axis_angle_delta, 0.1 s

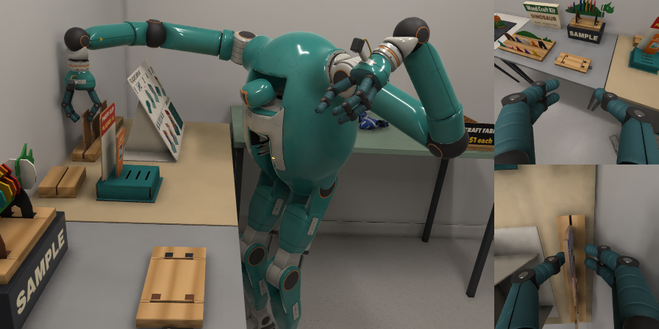R 598 -323 132, 0 -1 -100, 82 -57 1, 25, tips 0 -23 146, 12 20 147, -12 19 147. L 357 466 319, 75 -15 -64, -27 -96 -8, 53, tips 0 36 145, 12 -34 147, -12 -34 146. Base. Camera 1036 1022 528, -60 -71 -37, -78 62 7

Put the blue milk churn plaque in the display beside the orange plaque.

right position: 0.0 0.0 0.0; gripper: 1.4; thumb: 0.0 0.4 0.0; index: 0.0 -0.9 -0.3; middle: 0.0 -0.9 -0.3
left position: 0.0 0.0 0.0; rotation: 0.03 0.73 -0.68 0.1; gripper: 5.3; thumb: 0.0 0.0 0.0; index: 0.0 0.0 0.0; middle: 0.0 0.0 0.0
base: 0.0 0.0 0.0
